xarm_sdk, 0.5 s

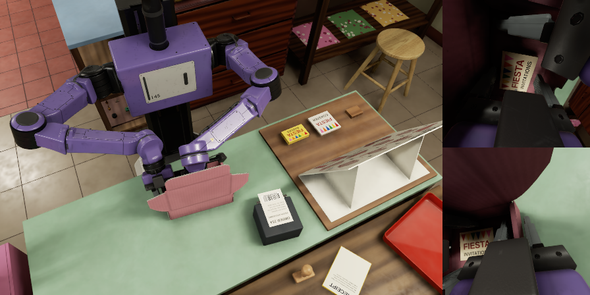R 528 -135 36, 65 3 -76, -6 -99 -9, 34. L 511 -26 35, 0 0 -100, -100 6 0, 82. Base. Camera 1038 -138 1031, -54 20 -82, 36 93 -1
right.set_servo_cartesian([528.3, -134.9, 35.8, -173.5, -39.8, -7.7])
right.set_gripper_position(306)
left.set_servo_cartesian([510.9, -25.9, 34.6, 180.0, -0.2, -93.7])
left.set_gripper_position(743)
base.move(0.0, 0.0, 0.0)

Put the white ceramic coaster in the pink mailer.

right.set_servo_cartesian([527.7, -135.0, 36.2, -173.5, -39.8, -7.7])
left.set_servo_cartesian([507.1, 67.0, 122.2, 179.8, -0.4, -87.0])
